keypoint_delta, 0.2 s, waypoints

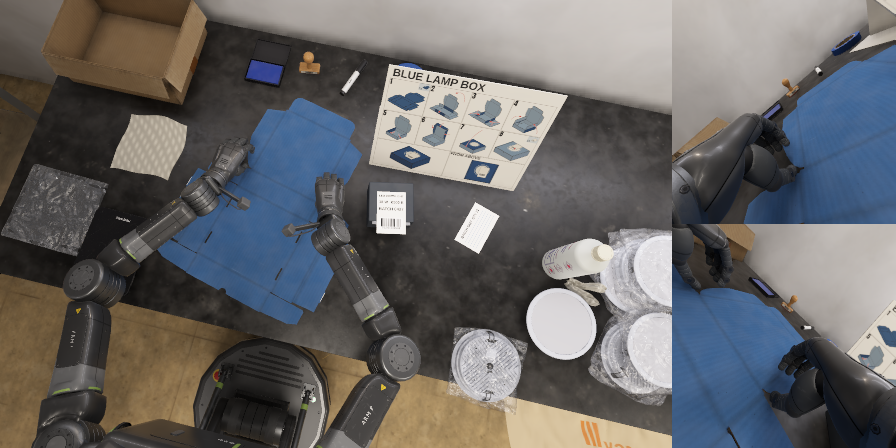R -31 1091 343, -1 96 29, -4 -29 95, 34, tips 15 22 124, 21 72 125, 4 72 125, -12 73 122, -27 74 109. L -251 1089 447, 15 91 38, -33 41 -85, 31, tips 15 -26 124, 21 -72 125, 4 -72 125, -12 -72 122, -28 -75 109. Base. Camera 1113, 0 97 23, 100 0 0

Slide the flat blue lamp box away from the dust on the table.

R502500488500502496497499504t499499500i500500500m500500500r500500500l500500500 L496501472496503493498498505t501507501l500500500 B500500500
